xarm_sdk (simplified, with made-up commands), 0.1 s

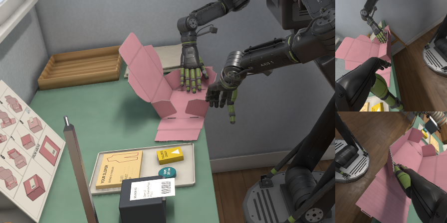R 381 -191 794, -2 -22 -97, 7 97 -22, 31, tips 57 104 74, 27 144 97, 5 155 100, -18 145 98, -40 124 84. L 314 277 876, 15 2 -99, -20 98 -2, 96, tips 15 21 118, 21 -103 125, 4 -105 125, -13 -106 121, -28 -105 102. Base. Camera 416 1632 1598, 5 -89 -46, -99 1 -14
right.set_servo_cartesian([381.4, -191.5, 793.6, -167.0, 0.0, 175.8])
right.set_gripper_position(274)
right.move_thumb(56.5, 103.5, 74.4)
right.move_index(26.6, 143.7, 96.9)
right.move_middle(5.1, 155.2, 99.9)
right.move_ring(-17.8, 144.7, 97.6)
right.move_little(-40.0, 124.2, 83.9)
left.set_servo_cartesian([313.7, 276.5, 876.3, -179.1, 8.8, -168.4])
left.set_gripper_position(850)
left.move_thumb(15.0, 20.9, 118.1)
left.move_index(20.8, -102.5, 125.2)
left.move_middle(4.5, -105.4, 124.7)
left.move_ring(-12.8, -105.7, 121.1)
left.move_little(-28.3, -105.0, 101.9)
base.move(0.0, 0.0, 0.0)

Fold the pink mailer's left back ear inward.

right.set_servo_cartesian([380.6, -191.4, 790.2, -165.8, -0.2, 175.8])
right.set_gripper_position(270)
right.move_thumb(55.4, 103.6, 74.4)
right.move_middle(4.3, 153.7, 101.8)
right.move_ring(-18.1, 145.2, 97.2)
right.move_little(-40.0, 124.4, 83.9)
left.set_servo_cartesian([340.4, 236.2, 887.5, -179.5, 10.8, -170.8])
left.move_thumb(15.0, 14.4, 121.7)
left.move_index(20.8, -97.1, 125.1)
left.move_middle(4.4, -97.8, 125.6)
left.move_ring(-12.9, -98.2, 121.6)
left.move_little(-27.7, -98.2, 105.4)
base.move(-0.1, 0.1, 0.0)
